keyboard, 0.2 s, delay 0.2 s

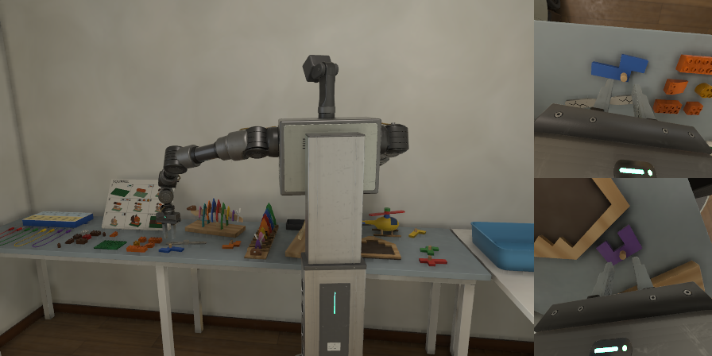R 332 637 1603, 0 100 0, -61 0 -79, 33. L -494 638 1668, 0 100 0, -95 0 32, 33. Base. Camera 1450, 0 21 98, 100 2 0

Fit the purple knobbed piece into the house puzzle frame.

R> d1 f16
